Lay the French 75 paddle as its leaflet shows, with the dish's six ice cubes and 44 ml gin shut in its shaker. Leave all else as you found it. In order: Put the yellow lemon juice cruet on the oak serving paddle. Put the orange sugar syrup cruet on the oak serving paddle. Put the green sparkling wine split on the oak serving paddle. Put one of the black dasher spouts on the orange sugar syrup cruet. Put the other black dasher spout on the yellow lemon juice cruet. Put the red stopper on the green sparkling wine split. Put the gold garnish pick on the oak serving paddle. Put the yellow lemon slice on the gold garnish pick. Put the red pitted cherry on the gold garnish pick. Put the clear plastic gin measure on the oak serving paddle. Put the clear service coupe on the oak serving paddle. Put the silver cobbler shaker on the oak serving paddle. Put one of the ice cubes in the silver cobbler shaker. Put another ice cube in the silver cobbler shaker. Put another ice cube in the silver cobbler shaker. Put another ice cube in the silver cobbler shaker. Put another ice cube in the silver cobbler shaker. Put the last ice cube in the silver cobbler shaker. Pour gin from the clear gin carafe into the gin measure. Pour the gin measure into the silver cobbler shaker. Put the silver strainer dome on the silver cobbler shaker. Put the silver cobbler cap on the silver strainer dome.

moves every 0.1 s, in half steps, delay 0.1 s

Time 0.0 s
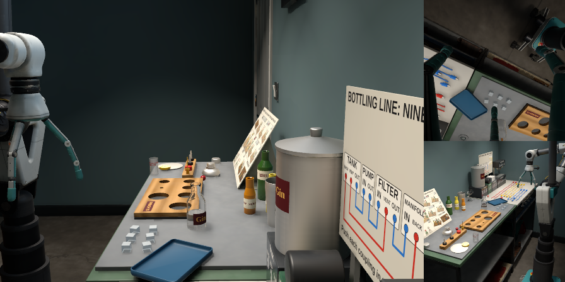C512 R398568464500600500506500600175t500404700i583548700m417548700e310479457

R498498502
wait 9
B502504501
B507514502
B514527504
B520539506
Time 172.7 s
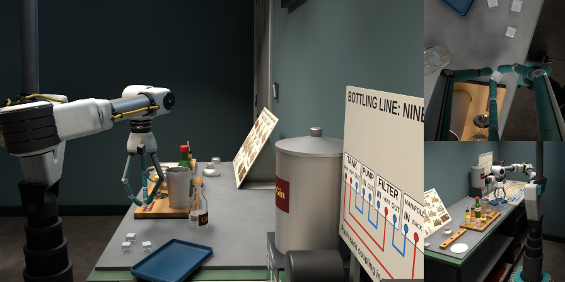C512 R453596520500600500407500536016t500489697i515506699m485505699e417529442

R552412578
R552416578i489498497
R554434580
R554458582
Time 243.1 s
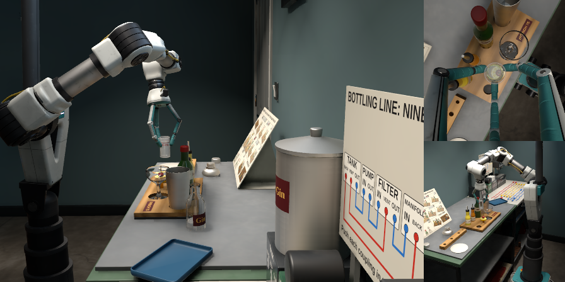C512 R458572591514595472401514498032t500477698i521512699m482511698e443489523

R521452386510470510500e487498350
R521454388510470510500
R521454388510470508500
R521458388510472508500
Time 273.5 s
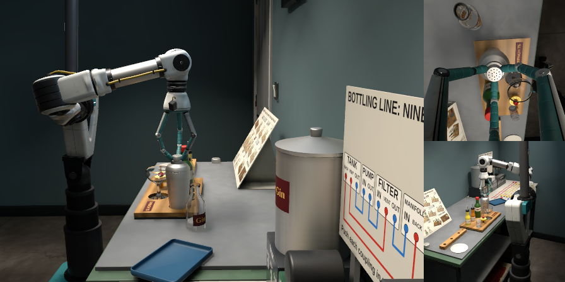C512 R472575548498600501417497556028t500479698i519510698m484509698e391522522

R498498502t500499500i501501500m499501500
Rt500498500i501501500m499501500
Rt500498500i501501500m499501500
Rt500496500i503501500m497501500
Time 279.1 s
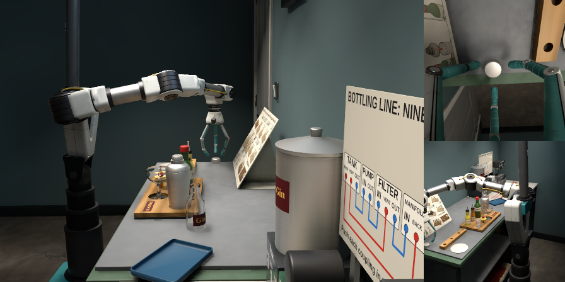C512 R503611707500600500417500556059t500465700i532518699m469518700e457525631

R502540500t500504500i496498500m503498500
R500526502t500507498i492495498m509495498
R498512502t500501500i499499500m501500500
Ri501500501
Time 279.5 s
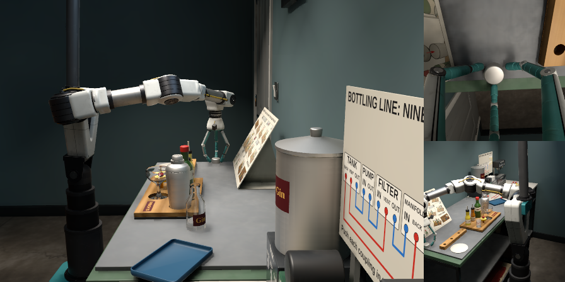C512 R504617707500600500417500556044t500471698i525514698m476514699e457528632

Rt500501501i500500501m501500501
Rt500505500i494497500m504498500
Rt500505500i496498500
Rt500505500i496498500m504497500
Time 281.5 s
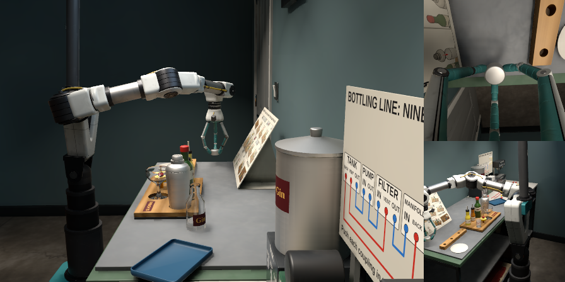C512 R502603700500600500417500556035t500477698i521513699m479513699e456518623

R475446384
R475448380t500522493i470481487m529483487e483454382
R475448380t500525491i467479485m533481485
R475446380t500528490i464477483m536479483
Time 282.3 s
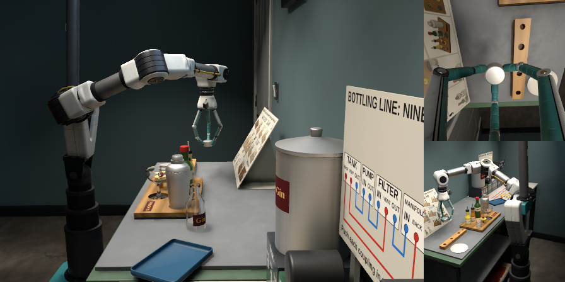C512 R494584657501600501417500556035t500477698i521513699m480513699e446504581

R475448382
R475448382e445490408
R475448382e441492412
R475446382498500502500e437494416
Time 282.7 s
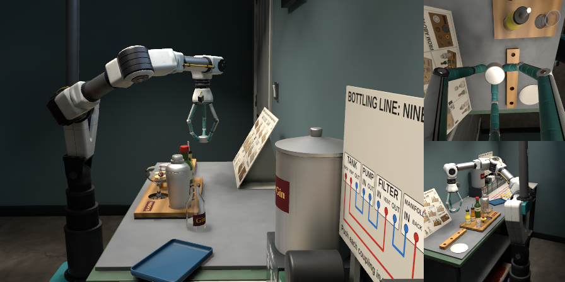C512 R490575635500600501417499556035t500476699i521512699m480513699e436502563

R475448382e436500420
R475450380e434504424
R473454380e434512426
R473458378e434514432
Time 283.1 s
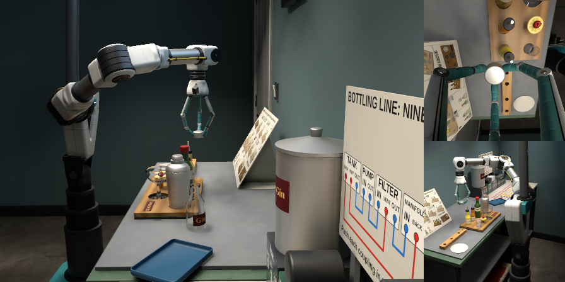C512 R485567613500600501417499555035t500476699i521512699m480513699e424502549

R475466378500500502500e436520436
R475472376e432522438
R473480374
R473486372
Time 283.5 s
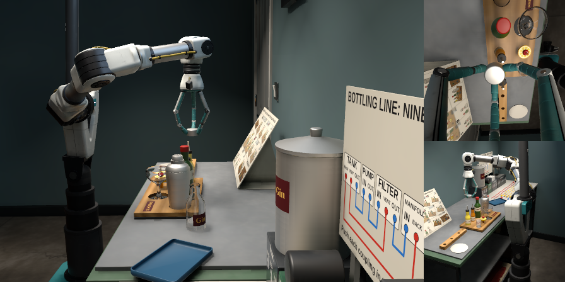C512 R481562590499600502417498555035t500476699i521512699m480513699e411506537

R473490372
R473490372
R473492374
R473492374t500521493i471483488m526483489e444530466
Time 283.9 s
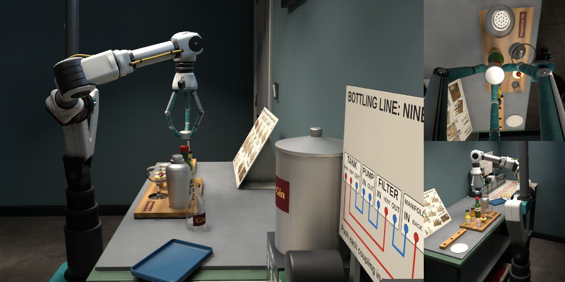C512 R476561567499600502417498555035t500476699i521512699m480513699e400513528

R475500386
R477512402498498502500t500519494i473484489m525484490
R484532438m525485490
R492546470i474483489
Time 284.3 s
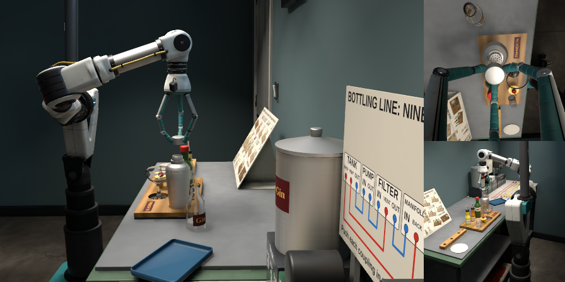C512 R472563548498600502416497555035t500476698i521513699m479512699e392518524

R498536494498500500500
hold
R498502504
hold
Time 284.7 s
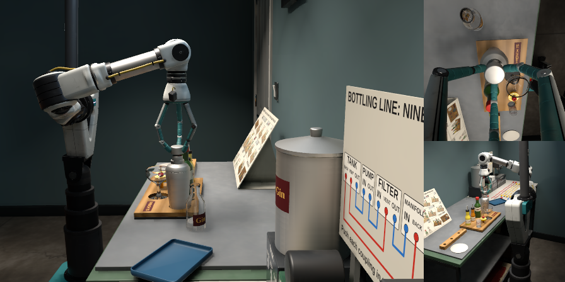C512 R472568547498600501416498555035t500476698i521514699m480511698e391520523

Ri475481489m524487491
hold
R496502504
R496506506
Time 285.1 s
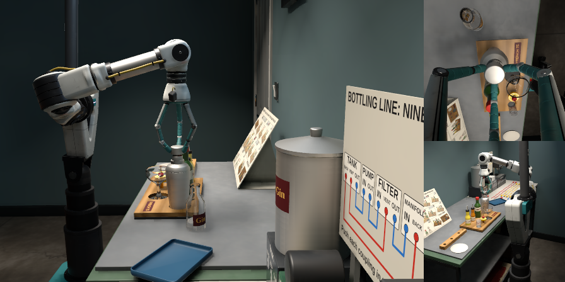C512 R472568547498600501416498555035t500476698i521513699m480511698e391520523

R496508506
R498510504
R498510504i475480489m524488491
R498510502
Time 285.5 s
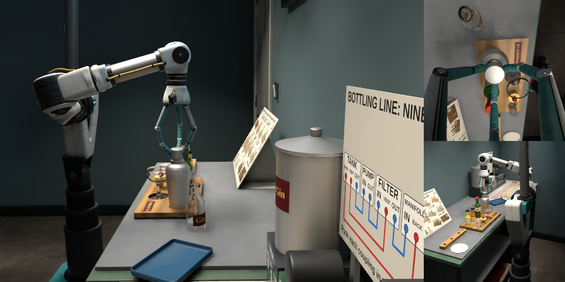C512 R472571548498600501416498555035t500476698i521513699m480511698e391521523

R496510502
R496510502
R498512504
R498510504
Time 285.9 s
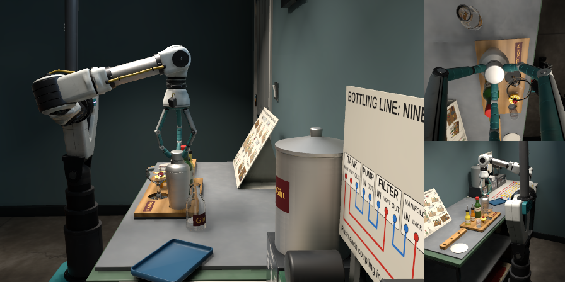C512 R472573548498600501416498555035t500476698i522513699m481512698e391522522

R498510502
R498512502t500521494i473478488m525486491
R498516502t500525493i469477486m528484489
R498520502t501528491i465475483m531482487
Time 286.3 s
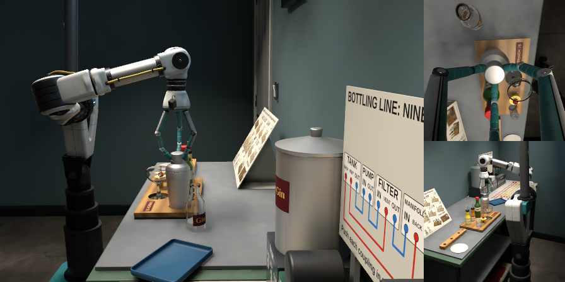C512 R472574548499600501416498555035t500476698i522512699m481511698e391523522

R498524500t501529491i464474482m533482486
R498528500t500530490i463479484m534480485
R498530500
R500498500
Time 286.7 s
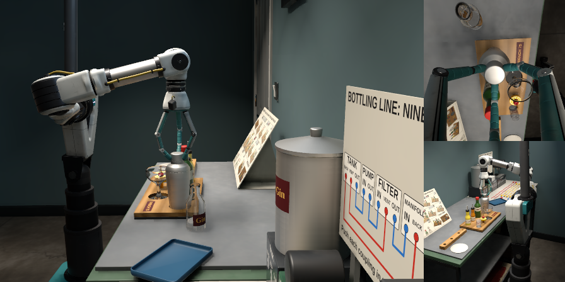C512 R472575548499600501416499555034t500476698i522513698m482511697e391523522

hold
R498496500
hold
hold
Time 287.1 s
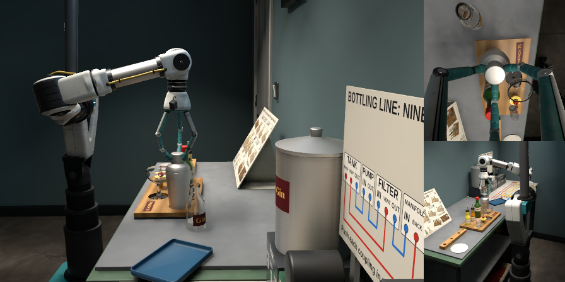C512 R472574548498600501416498555034t500476698i522514699m482511698e391523522

hold
hold
hold
Rt500524493i470481488m528484489
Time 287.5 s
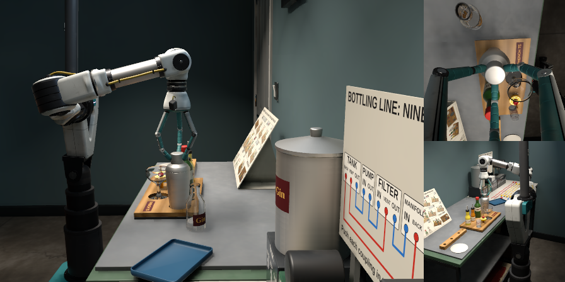C512 R472574548498600501416498555034t500476698i521514699m482511698e391523522

Rt500509498i488493497m511494497
Rt500499500i501500500m499500500
Rt500499500i501501500m499500500
Rt500499500i501501500m499501500
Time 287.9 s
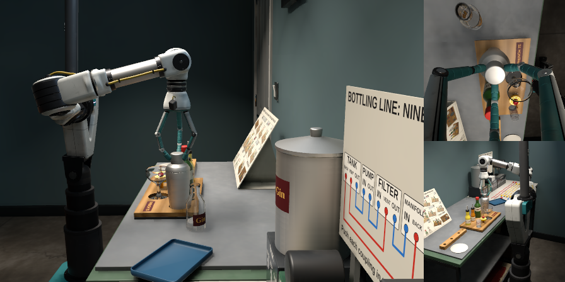C512 R472574548498600501416498555039t500474699i523515699m480512698e391523522

Rt500498500i501501500m499501500
Rt500495500i504502500m495503500
Rt500492500i506502500m491505500
Rt500494501m493504501
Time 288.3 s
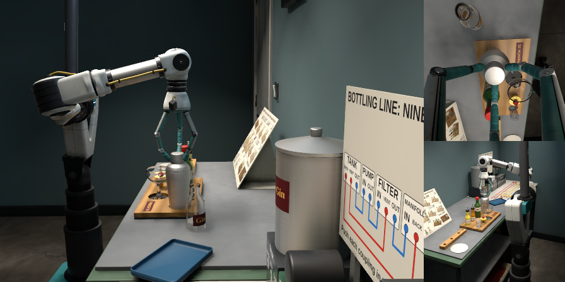C512 R472575548498600501416498555049t500469699i527517699m474515698e391523522

hold
R498494502
R496476502
R496452504
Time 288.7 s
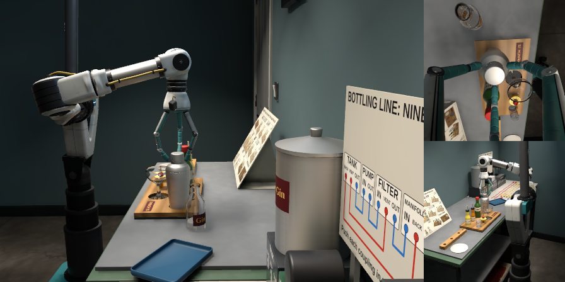C512 R472574547498600501417498555056t500465700i529518699m471518699e391523522

R494434510498500498500
R490428520498500496500t500498500i502501500m498501500
R482428542494500490500t500492500i507504500m493504500
R472430564492500486500t500489500i510505500m490505500
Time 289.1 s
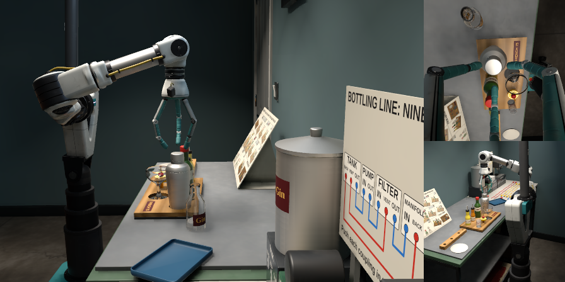C512 R471562550501600500417501555062t500462700i532519699m468519699e391520523

R464434580488500482500t500491500e486476502
R459438584488500482500
R464448574490500484500m498501500
R472460558494500488500
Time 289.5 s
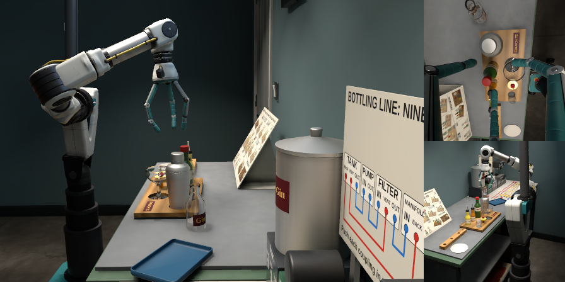C512 R466551563512599493417514554079t500454700i539523699m461523699e390515524

R482476536496500494500
hold
R496496506500500500500
hold
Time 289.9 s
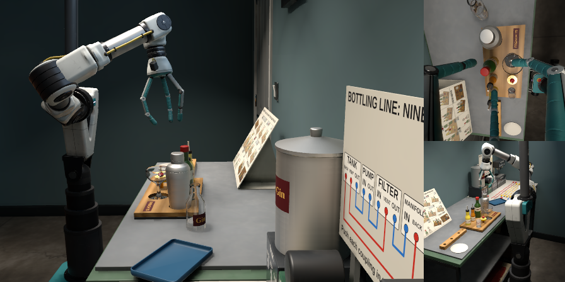C512 R464548568515598491418518554079t500454700i539523699m460523699e390513524

hold
hold
hold
hold
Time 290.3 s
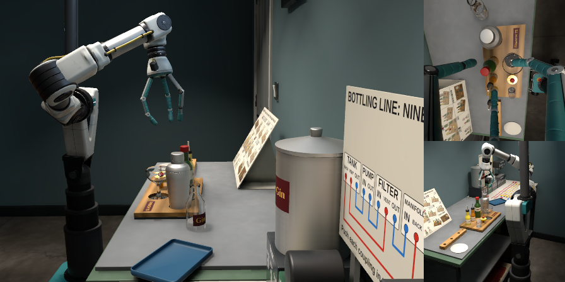C512 R464548568515598491418517554079t500454700i539523699m460523699e390513524

hold
hold
hold
hold
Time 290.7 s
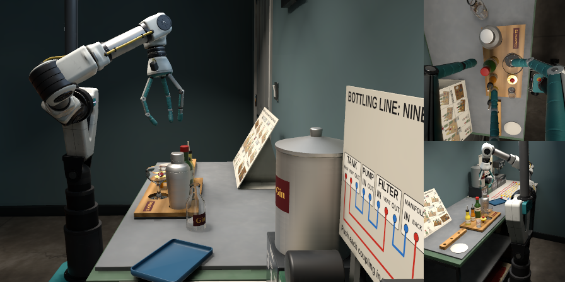C512 R464548567515598491418517554079t500454700i539523699m460523699e390513524

hold
hold
hold
hold
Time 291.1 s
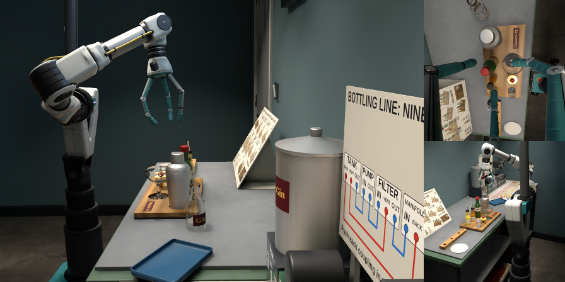C512 R464548567515598491418517554079t500454700i539523699m460523699e390513524

hold
hold
hold
hold
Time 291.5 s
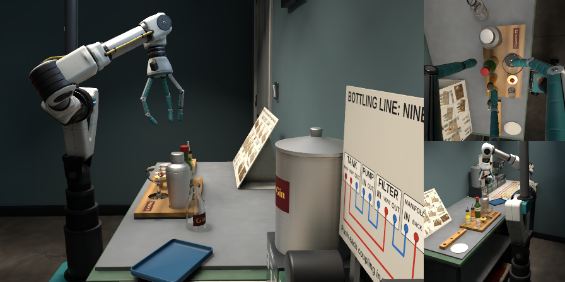C512 R464548567515598491418517554079t500454700i539523699m460523699e390513524

done
